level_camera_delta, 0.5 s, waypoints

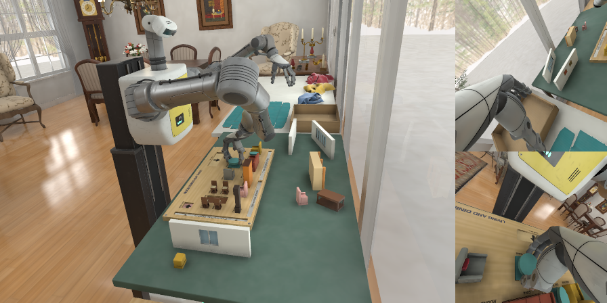R -15 554 1146, 1 100 1, -72 0 70, 43, tips 13 19 134, 26 79 135, 7 79 135, -11 47 60. L 258 360 1655, 0 100 0, -71 0 70, 104, tips 9 10 133, 25 -112 135, 7 -113 135, -11 -113 131. Base. Camera 596, -3 41 91, 100 8 0

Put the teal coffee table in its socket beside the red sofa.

R500500500500501500515t499492500i500510500m500510500r500498504 L500500500t500500500 B500500500
